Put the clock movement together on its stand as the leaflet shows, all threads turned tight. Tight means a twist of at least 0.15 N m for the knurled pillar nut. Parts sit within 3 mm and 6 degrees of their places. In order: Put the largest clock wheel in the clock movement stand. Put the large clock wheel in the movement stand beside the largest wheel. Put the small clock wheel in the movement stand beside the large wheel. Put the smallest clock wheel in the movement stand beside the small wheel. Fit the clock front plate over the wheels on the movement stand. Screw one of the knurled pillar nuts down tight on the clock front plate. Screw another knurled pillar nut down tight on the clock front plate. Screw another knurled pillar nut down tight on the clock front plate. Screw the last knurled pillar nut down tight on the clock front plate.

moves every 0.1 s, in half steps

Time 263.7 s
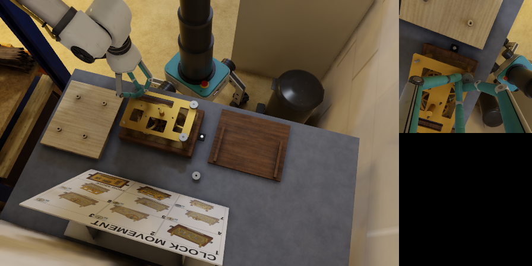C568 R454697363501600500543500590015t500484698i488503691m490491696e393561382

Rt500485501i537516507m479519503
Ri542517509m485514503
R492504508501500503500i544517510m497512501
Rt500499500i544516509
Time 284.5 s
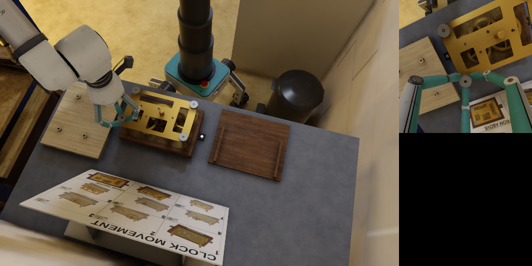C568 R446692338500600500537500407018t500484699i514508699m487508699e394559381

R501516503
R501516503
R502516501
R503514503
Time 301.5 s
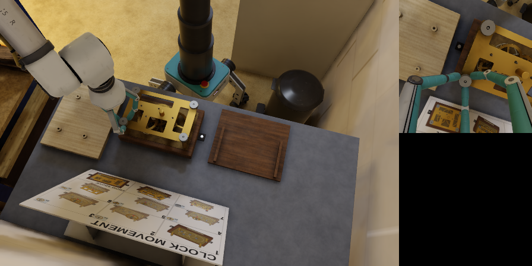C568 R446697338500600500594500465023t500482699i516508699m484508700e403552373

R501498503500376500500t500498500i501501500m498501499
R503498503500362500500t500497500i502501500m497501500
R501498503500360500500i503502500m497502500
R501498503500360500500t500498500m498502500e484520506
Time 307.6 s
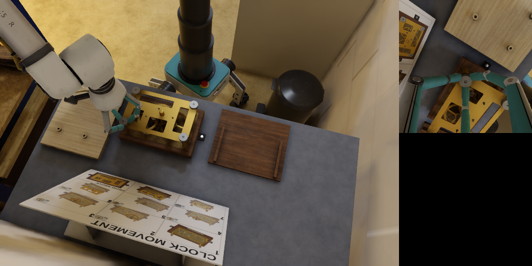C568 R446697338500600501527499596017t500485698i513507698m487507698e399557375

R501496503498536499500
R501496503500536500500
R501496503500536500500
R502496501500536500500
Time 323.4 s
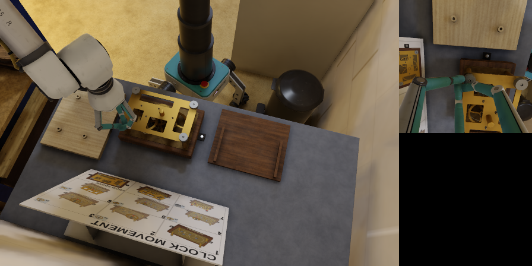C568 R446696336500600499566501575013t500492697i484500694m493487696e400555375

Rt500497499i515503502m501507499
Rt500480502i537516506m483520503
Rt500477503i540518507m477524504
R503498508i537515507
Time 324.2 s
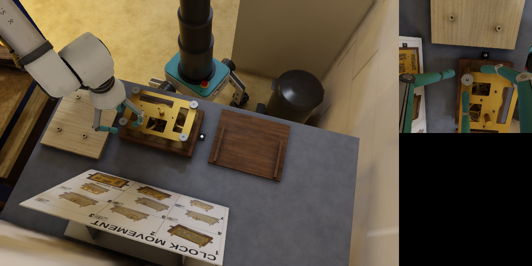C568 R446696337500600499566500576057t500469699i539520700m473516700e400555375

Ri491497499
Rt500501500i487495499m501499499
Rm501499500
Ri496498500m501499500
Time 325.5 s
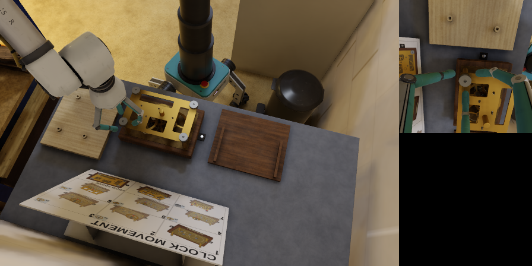C568 R446697339500600500565500576046t500471699i526515700m475515700e400555375

hold
Ri499500500m501499500
Rt500504500i495498500m505497500
hold
Rt500504500i496497500m505497500
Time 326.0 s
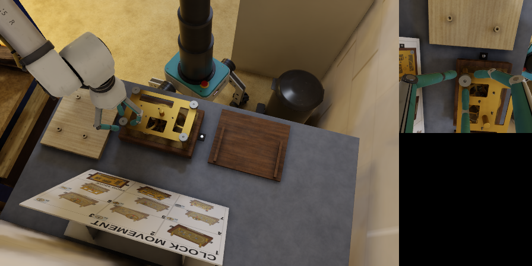C568 R446697339500600500565500576038t500474699i522513700m478512700e400555375

Rt500504500i497498500
Rt500504499i495497498m506497498
Rt500500501i499500500m501500500
Rt500502500i496498499m504498499
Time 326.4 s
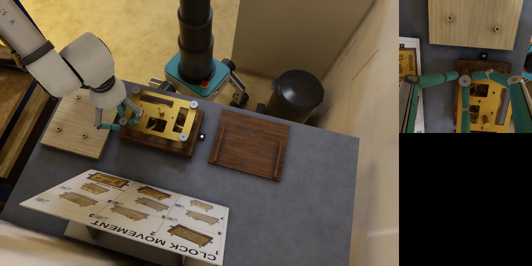C568 R446697339500600500565500576030t500477699i518511699m483510699e400555375

Rt500510497i487492496m512493496
R501498503500472500500t500501500i501500501m498501501
R501498503500432500500t500498501
R501498503500398500500t500496502i506504502m493504502
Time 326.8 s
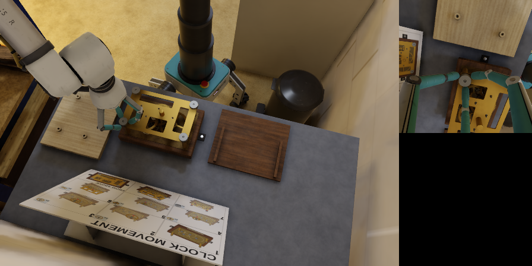C568 R446697339500600500547500588029t500479699i518510700m482510700e400556375

R501498503498384499500i503502500m497502500
R501498503498408499500i501500500
R501498503498446499500m501500500
Ri499500500
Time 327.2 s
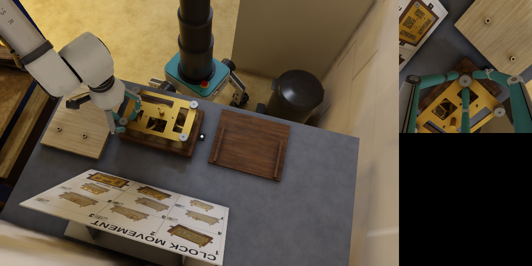C568 R446697339501600500500500600032t500478700i520511700m481512700e399556375

hold
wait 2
Rt500504500i498498500m503498500
R502498501t500506500i496497500m505497500
Rt500506500i496497500m505497500
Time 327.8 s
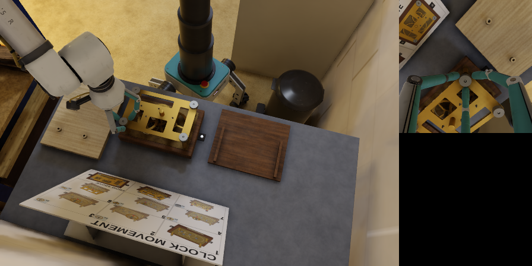C568 R446697339501600500499500600026t500481700i517510700m483510700e399556375

Rt500506500i496498500m505497500
R501498503t500501500i495497500m505497500
Rt500504499i497498499m504498499
Rt500508497i491495496m509494496
Rt500513495i486492494m515491493
R501498503499502502500t500514495i484491494m516490493
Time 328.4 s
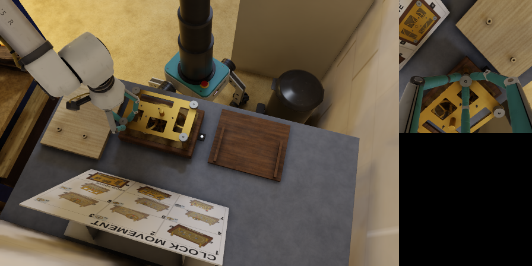C568 R446697338501600500500500600019t500484700i514508699m487508700e399556375

R501496503499514502500
R500496504500526500500
R501496503500526500500e496508500
hold
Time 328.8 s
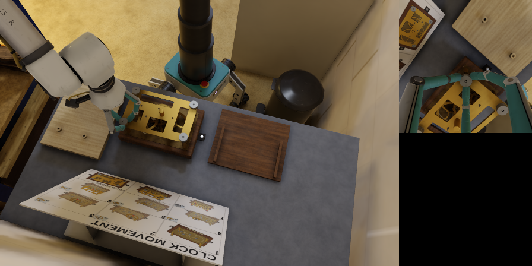C568 R446697338500600500510500599018t500485699i514507699m488509700e400556375

hold
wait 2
Rt500519493i475488489m522484489
R501496503500502500500t500524490i469485485m528480485
R501496503500514500500i468485485
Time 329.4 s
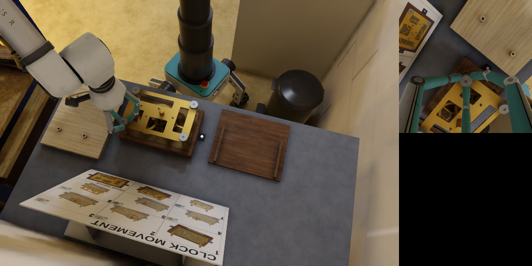C568 R446697338500600500513500599017t500486699i515507699m488509699e399557375

R501496503500526500500m528479485
R501496503500534500500
R501496503500536500500
R501496503500538500500i467487485m526477485
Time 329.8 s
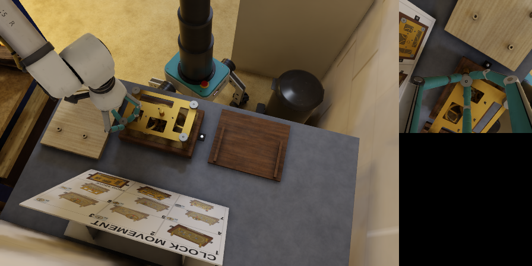C568 R446697338500600500529500596017t500486699i516505699m490511699e400557375

R500496504500538500500i466489485m525475485
R500496504500538500500i464491485m523474485
R500496504500536500500
R500496504500526500500i462494485m521472486
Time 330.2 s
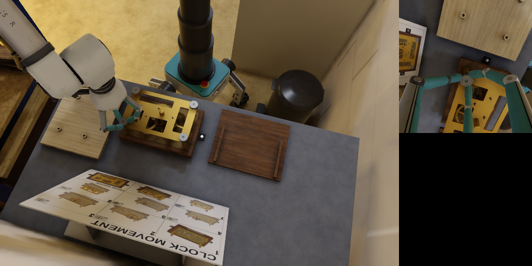C568 R446697338500600500549500587017t500486699i516503699m491512699e400556374

Rm522470485
Ri463496485m521468485
Rt501523491i463497485m521467485
hold
R503496503500504500500t501523491i462499485m520466484
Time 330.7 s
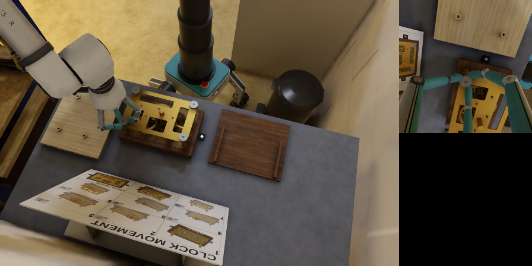C568 R446697338500600500554500584017t500486699i515503699m491512699e400556374

R504496502500514500500t501523491i462500485m520465484
R504496502500524500500t501523491m519464484
R504496502500534500500t501523491i462501485m519463484
R504496502500536500500
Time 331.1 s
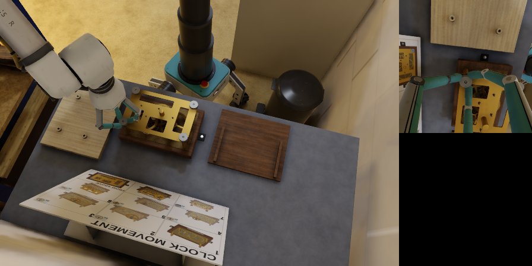C568 R446697338500600500565500576017t500486699i514502698m491513699e401555374

R504496502498526499500t501523491i462504486
hold
hold
Rt501525490i497480495m521480487
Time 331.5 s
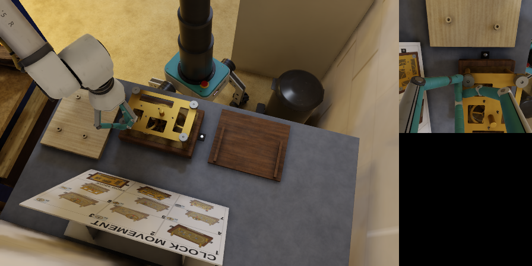C568 R446697337500600499571500571019t500489697i479508686m492488693e401555374

Rt500523491i506483501m526501491
hold
R508496512502500501500t500521492i497493498m522496491
Rt500515495i502495500m517498494
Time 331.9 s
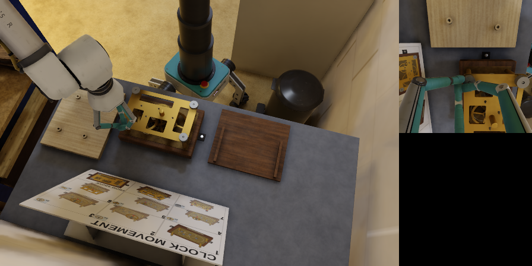C568 R445697337500600499571501570011t500492697i486502690m493487694e401555374

R510496513t500498500i518505506m500508501
Rt500483502i533514509m483518505
Rt500479502i537516509m479520505
Rt500481502i541517510m482516504
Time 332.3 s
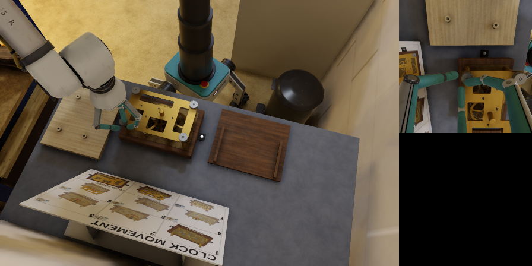C568 R447696337500600499571501570027t500474699i505507693m476505699e401554374

Rt500492501i539516509m495513502
Rt500499500i536515507
Ri535515507
Ri535515507
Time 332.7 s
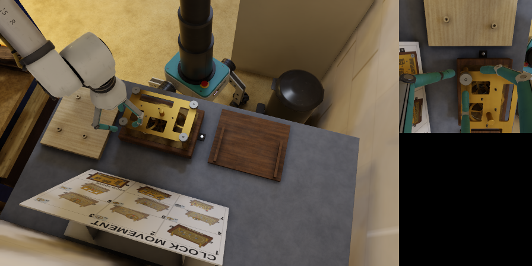C568 R446697338500600500571500570058t500470699i542521701m474515700e401555374

Rt500501500i500500501
Ri483493499
Ri480492498
Ri488495498
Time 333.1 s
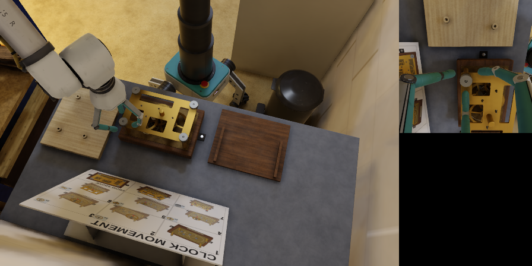C568 R446697338500600500571500570048t500471699i529516700m474515700e401555374

hold
R501494503i498499500
R501490503
R501484503
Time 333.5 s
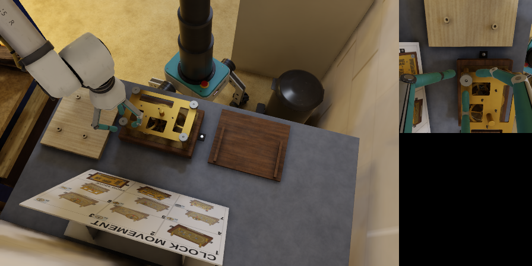C568 R446696338500600500571500570046t500471699i526515700m474515700e401555374

R501478503
R501480503e491500511
R503484503
hold
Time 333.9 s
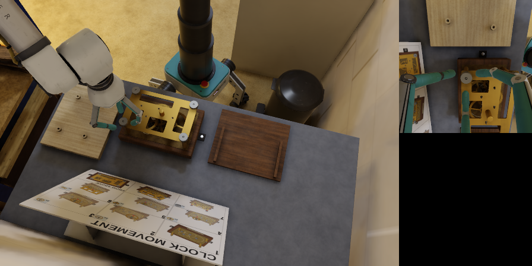C568 R446693338500600500571500570046t500471699i526515700m474515700e400553376

R501494503
hold
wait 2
R502502505
R501508507
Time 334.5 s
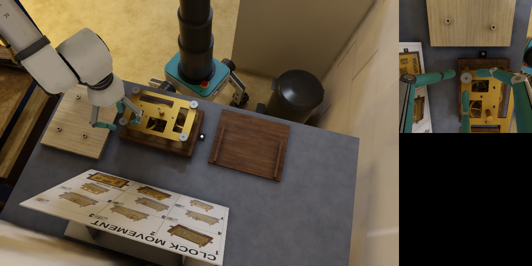C568 R446693338500600500571500570046t500471699i526515700m474515700e400553376

R501514507
R501516507
R500514504
hold
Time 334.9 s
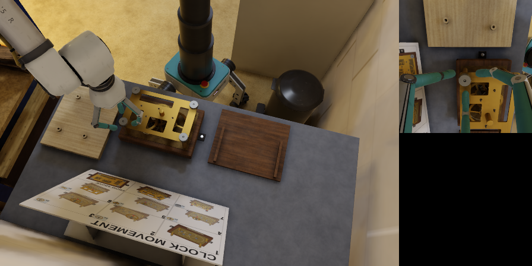C568 R446696339500600500571500570046t500471699i526515700m474515700e401555375

R501504503
hold
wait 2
Rt500502500i497499500m503498499
Rt500505500i496497500m505497499
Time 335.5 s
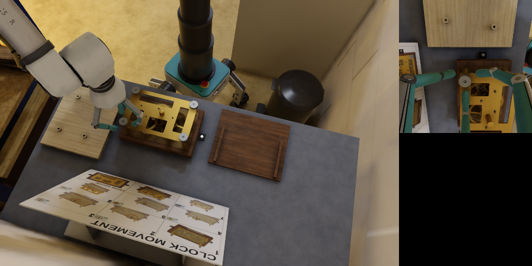C568 R446697339500600500571500570045t500471699i525515700m475515700e401555375

Ri496497500m505497500
Rt500505500i496497500m504498500
Ri496498499m503498499
Rt500511497i486492496m513492496
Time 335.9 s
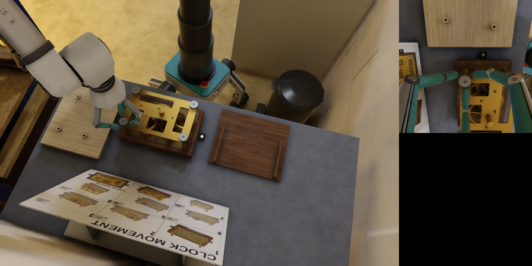C568 R446697339500600500571500570032t500477699i520511699m480511699e401555375

R503498503500494500500t500503499i496498499m504497499
R503498503500456500500t500499501i502502501m498501501
R501498503500412500500t500496502i506504502m495503502
R501498503500380500500t500497501
